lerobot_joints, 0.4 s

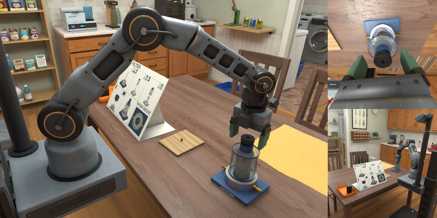R joints 29 38 83 0 59 141, 524 -252 944, 1 0 -100, 18 -98 0, 83. Torso joints 483. Base. Camera -45 -634 1358, 50 74 -45, 83 -56 0
{"j1.pos": 28.6, "j2.pos": 37.6, "j3.pos": 83.2, "j4.pos": 0.2, "j5.pos": 58.8, "j6.pos": 140.9, "grip.pos": 89, "t1.pos": 483.2, "forward.pos": 0.0, "left.pos": 0.0, "turn_left.pos": 0.0}

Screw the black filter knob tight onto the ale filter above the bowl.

{"j1.pos": 28.6, "j2.pos": 37.4, "j3.pos": 83.0, "j4.pos": 0.2, "j5.pos": 59.2, "j6.pos": 140.9, "grip.pos": 100, "t1.pos": 483.3, "forward.pos": 0.0, "left.pos": 0.0, "turn_left.pos": 0.0}
